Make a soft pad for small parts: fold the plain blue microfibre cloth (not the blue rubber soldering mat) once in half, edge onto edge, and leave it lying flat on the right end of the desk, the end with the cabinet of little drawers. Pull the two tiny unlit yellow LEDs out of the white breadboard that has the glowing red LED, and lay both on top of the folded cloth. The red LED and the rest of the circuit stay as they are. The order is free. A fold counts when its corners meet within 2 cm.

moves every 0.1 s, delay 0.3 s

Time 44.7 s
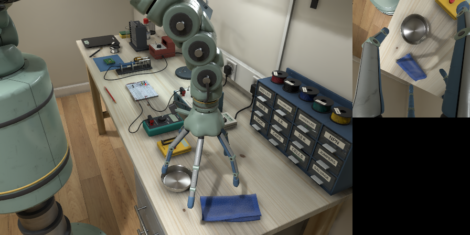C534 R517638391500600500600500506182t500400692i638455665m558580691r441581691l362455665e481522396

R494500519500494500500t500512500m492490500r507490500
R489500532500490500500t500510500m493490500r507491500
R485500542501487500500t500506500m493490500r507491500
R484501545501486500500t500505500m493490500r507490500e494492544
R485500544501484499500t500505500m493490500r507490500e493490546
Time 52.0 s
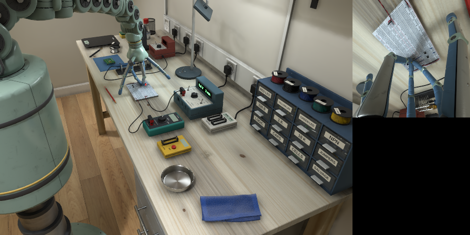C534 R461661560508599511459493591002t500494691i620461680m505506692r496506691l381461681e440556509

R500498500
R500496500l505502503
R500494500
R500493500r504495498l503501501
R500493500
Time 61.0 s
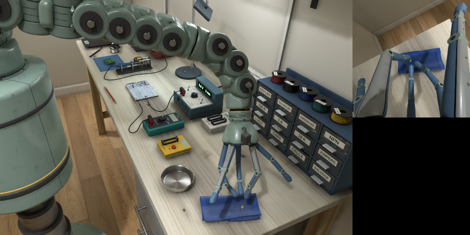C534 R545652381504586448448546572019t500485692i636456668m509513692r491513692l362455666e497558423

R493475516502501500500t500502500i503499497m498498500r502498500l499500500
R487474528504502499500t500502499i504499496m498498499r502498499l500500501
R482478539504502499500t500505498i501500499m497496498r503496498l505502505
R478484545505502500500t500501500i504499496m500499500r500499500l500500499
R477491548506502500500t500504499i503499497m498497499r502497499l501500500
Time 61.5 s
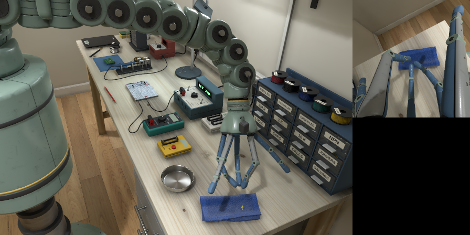C534 R542643388504587451449544574012t500488691i634456670m507510691r493510691l362455666e496544426

R475496548506502500500t500503499i499500501m498498499r502497499l503501502
R476497548506502500500t500498501i505498495m501501501r499501501l497499497
R476499548507502500500i505498495l491497492
R477499548507502500500i505498495l486495487
R476499549506502500500i505498495l490497490
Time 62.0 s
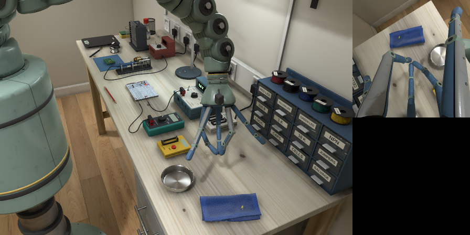C534 R529638414505591459452538579004t500493689i631457672m505508690r495507690l373459676e489529440

R476501549506501500500l495498495
R476501548506500501500i505498495l496499496
R477499548506500501500i505498495l497499497
R477499549506500500500l496499496
R476500548505500500500
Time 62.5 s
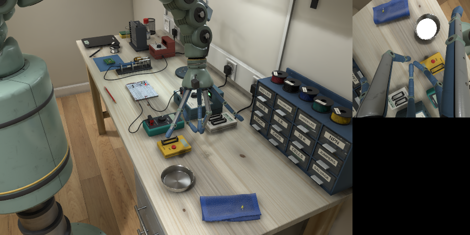C534 R517638440505595469453530583010t500489691i633457671m507509691r493509691l364456668e481523455

R475501547505500501500
R476501548506500501500i505498495
R476500548506500500500
R476499548506500500500
R476499549506500500500i505498495
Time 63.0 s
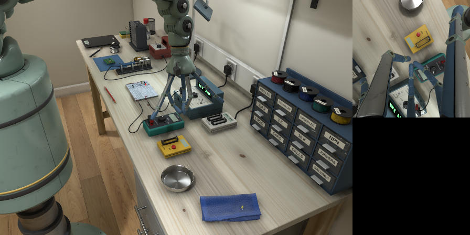C534 R504638467506597478454522586010t500489691i633457670m507509691r493509691l364456668e471520469

R477500549506500500500
R476500548506500500500
R476500547506500500500i505498495
R476500547505501500500
R476501548505501501500
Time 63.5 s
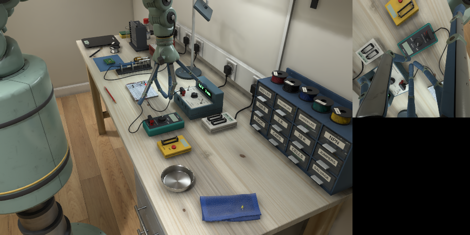C534 R491638494507599488454514588010t500489691i635456669m507509691r493509691l364456668e461519483

R476501549506501500500
R476500548506502500500
R476499547506502500500
R477500548507502500500
R476501548507502500500
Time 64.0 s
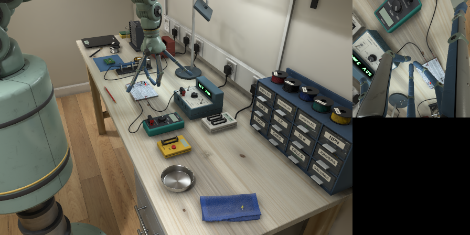C534 R478638521507600497456506589010t500489691i637456667m507509691r493509691l364456668e451522495

R475505547506502500500
R477508548506502500500
R478512545506503500500
R480517540505503500500
R485520530504502500500
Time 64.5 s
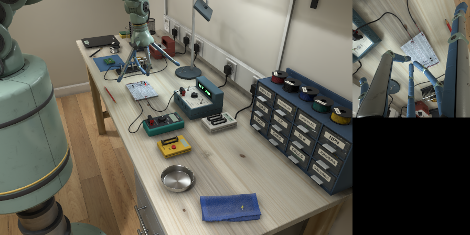C534 R466640548507600506459497591010t500489691i637456667m507509691r493509691l364456668e442530505

R490523519503502500500
R496521510
R498518504
R500510501
hold
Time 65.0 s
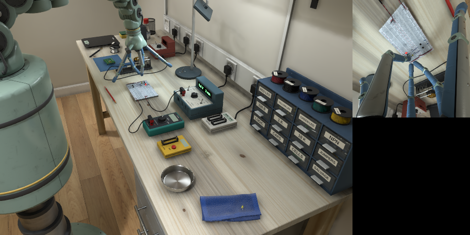C534 R459651562507599511464492593010t500489691i637456667m507509691r493509691l364456668e437546511

hold
hold
hold
hold
hold
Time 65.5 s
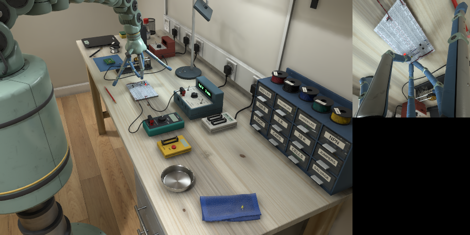C534 R459653563508599512463492593010t500489691i637456667m507509691r493509691l364456668e437548511

R500505501
R500511501
R500513501
R501510501
R502507501
R501507501
R500507500
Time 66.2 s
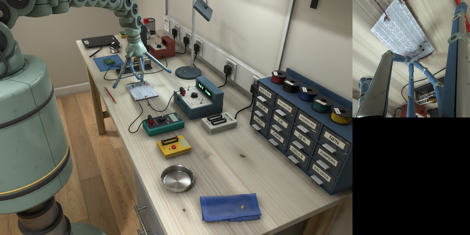C534 R459657563507599512463492593010t500489691i637456667m507509691r493509691l364456668e437553511

R500507499
R500504499
hold
hold
hold
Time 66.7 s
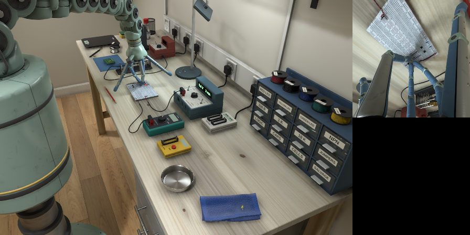C534 R459661563508599512463492593010t500489691i637456667m507509691r493509691l364456668e437557511

hold
Rt500504500i502499498m497496500r503496500l498499498
hold
Rt500504500r503496500
Rt500504500m497496500r503495500
Rt500501499m499499499r501498499
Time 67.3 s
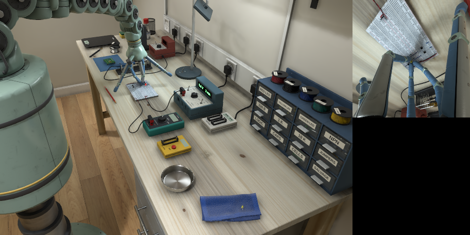C534 R459661563508599512463492593005t500492691i637455667m505507692r495507692l364456668e437557511

Rt500505497i498501502m497495497r503495497l501500500
Rt500507496i493502506m496495496r504494496l506502505
Ri490503509l508503507
Ri491503508m497495498l506502504
Rt500506498i495502504l503501502
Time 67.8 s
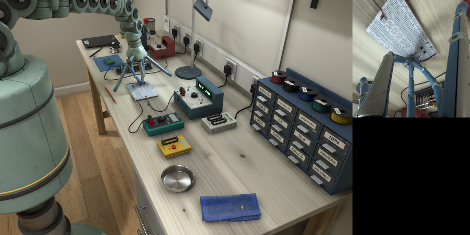C534 R459661563508599512463492593001t500493691i635456669m504506691r496505691l369457672e437557511

Ri496501503
Ri498501501l497499498
hold
hold
hold
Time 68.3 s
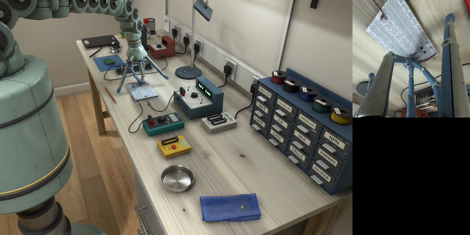C534 R459661563508599512463492593001t500493691i621461680m504505691r496505691l381461682e437557511

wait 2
R500498500
R500496500
R500495500
R500494500
R500493500
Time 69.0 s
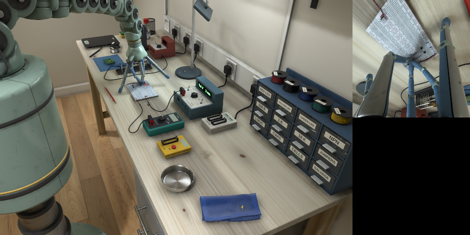C534 R459660563508599512463492593001t500493691i616462683m504506691r496505691l377460679e437556511

R501493501
R501495501
hold
hold
hold
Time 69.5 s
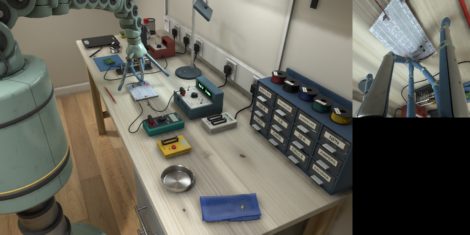C534 R459657563508599512463492593001t500493691i616462683m504505691r496505691l377460679e438553511

R500500500
Re503505496
Re504507494
Re503508495
R499497499
R500489499
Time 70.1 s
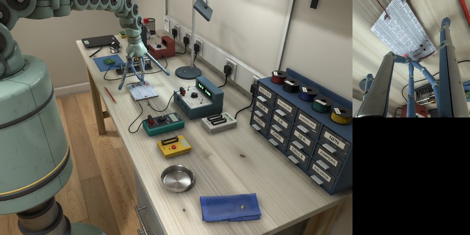C534 R459657564508599512463491593001t500493691i616462683m504505691r496505691l377460679e438554510

R502477496
R506471485498499501500
R513468474497498501500
R515473462496498501500
R518479457495499502500
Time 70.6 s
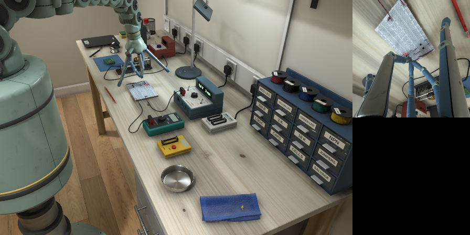C534 R461648561508599512463492593001t500493691i616462684m504505691r496505691l377460679e440545508

R520486454495499502500t500507497i506498496m498495498r503495498l501500500
R521492453494499502500
R520497451494499502500
R521498452494499502500m498495498r503494497l505502503
R520499452494500502500m498495498r503494497l507502505
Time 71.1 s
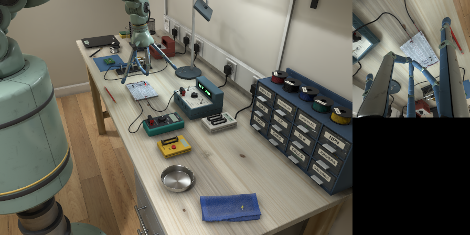C534 R470639537505600504461498592001t500493691i620461681m504505691r496505691l378460679e446527498

R520500451494500502500m498495498r503494497l508502505
R521500452494500501500m498495498r503494497
R521500451494501501500m498495498r503494497l501500500
R520500451494501501500m498495498r503494497l502501500
R521500452494501501500m498495498r503494497l502501501
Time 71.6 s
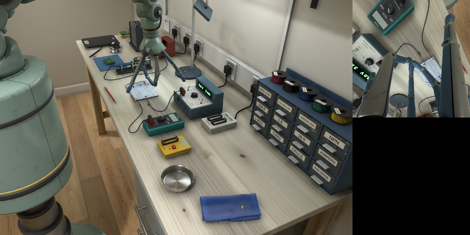C534 R481638510502600495460505591001t500493691i622460680m504505691r496505691l386463684e455521488

R521500452494502501500m498495498r502494498l504501502
R521500451494502501500m498495498r502494498l503501502
R521500451494502501500m498495498r502494498
R521500452494502501500m498495498r503494497
R521500451494502501500m498495498r503494497
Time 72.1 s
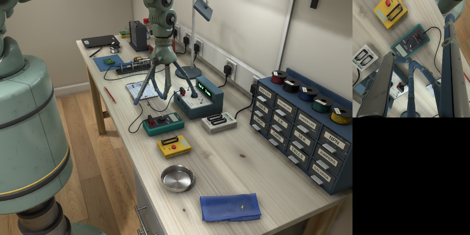C534 R492638483499599486462513592001t500493691i622460680m504505691r496505691l390464686e465519475

R520500451494503501500m498495498r503494497
R520500452494503501500m498495498r502494497
R521501452494502500500m498495498r502494497
R521501451495502500500m498495498r502494498
R520500451495503500500m498495498r502494498
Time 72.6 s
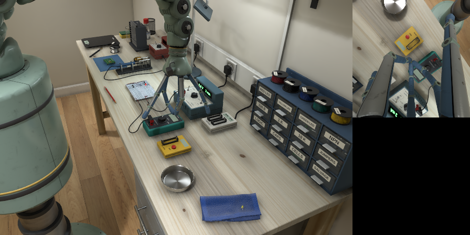C534 R502638456496597476466521592001t500493691i622460680m504505691r496505691l391465686e476521461

R521500452494503501500m498495498r502494498
R521500452494502501500m498495498r503494497
R521500452494501500500m498495498r503494497
R520501451494501500500m498495498r503494497
R521501452494502500500m498495498r502494498
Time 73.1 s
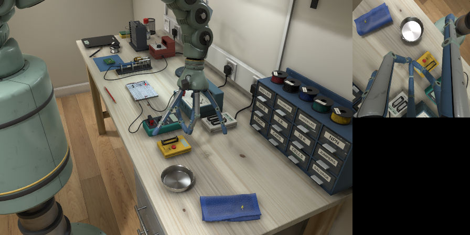C534 R513638429493594467470529591001t500493691i622460680m504505691r496506691l391465686e486525446

R521502452494502500500m498495498r502494498
R521504452493501500500m498495498r502494498
R520509452493501501500m498495498r502494497
R520514454494500501500m498495498r502494497
R517519457495500501500m498495498r502494497
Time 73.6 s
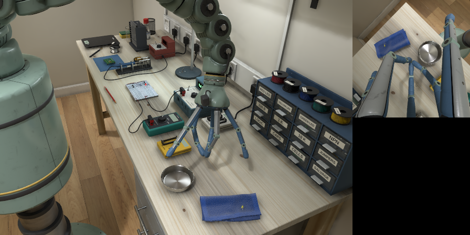C534 R524639401490590458472538588001t500493691i622460680m504505691r496505691l391465686e493533431

R516523465496499500500m498495498r502494498
R511526474496499500500m498495498r502494498
R507526485m498495498r502494498
R503524493m498495498r502494497
R501521497m498495498r502494497
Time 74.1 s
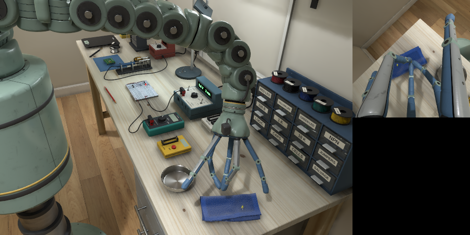C534 R532649380487586451471544585001t500493691i622460680m504505691r496506691l391465686e498555420

R500518500m498495498r502494497
R501512501m498495498r502494498
R499509501m498495498r502494498
Rm498495498r502494498
R501500500m498495498r502494498
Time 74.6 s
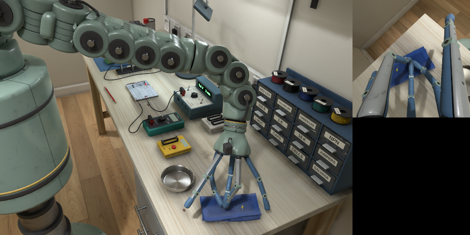C534 R533659378488586450471545584001t500493691i622460680m504505691r496505691l391465686e496569420

Rm498495498r502494498
Rm498495498r502494498
Rm498495498r502494497
Rt500505498m498496499r502495498
Rt500502499m499499499r501498499
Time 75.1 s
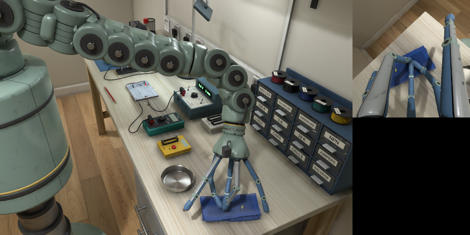C534 R533660378488586450471545584001t500493691i622460680m504505691r496506691l391465686e496570420

Rt500499500m500501500r500501500
Rt500499500m501501500r499501500
Rt500498500m501502500r499502500
Rt500498500m501502500r498502500
Rt500495500i502499498m503504500r497505500l496499498
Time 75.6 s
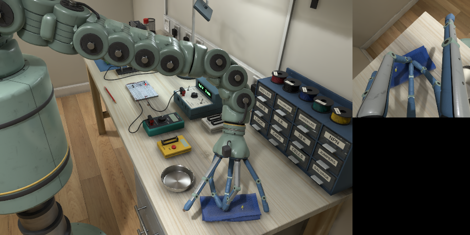C534 R533660378488586450471545584004t500492691i622460680m505507691r495507691l391465686e496570420

Rt500494500i509497493m504505500r496505500l484495490
Ri512496490l481494487
Ri511496491l481494487
Ri507498494l486495489
Ri506498495l491497492
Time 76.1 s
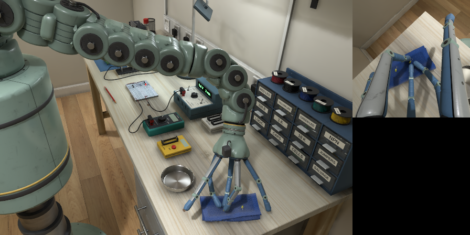C534 R533660378488586450471545584017t500485691i628458675m509512691r491512691l378460679e496570420

Rl496499496
Ri503499497l495498495
Ri503499497l497499497
Rl497499497
Rl495498495
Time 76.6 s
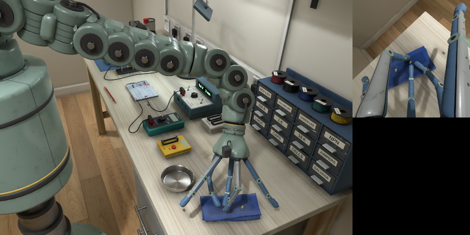C534 R533660378488586450471545584018t500485691i635456668m509513691r491512691l367457671e496570420

R501497502l495498495
R502492504e500496508
R502487506l495498495e502489509
R501482505l495498495e504478505
R499478502e504466502
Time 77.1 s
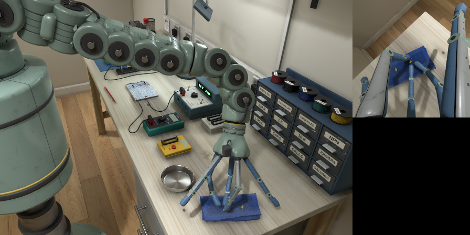C534 R533658379488586450471545584018t500485691i636456668m509513691r491513691l367457670e496569421

R494474503l495498495e503458502
R489474503502500500500
R486479502508500499500
R482483503513501498500
R476483506516501497500
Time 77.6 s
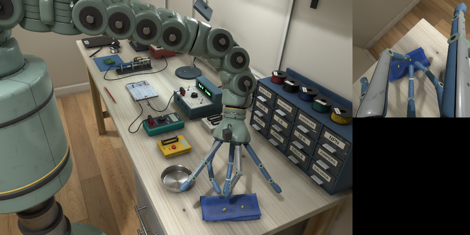C534 R532647381489586451471545585019t500485691i636456668m509513691r491513691l364456668e497549423

R471481508517501497500
R468480509517501497500
R469480509518500497500i503499497
R470481508517500498500
R473484506515500498500
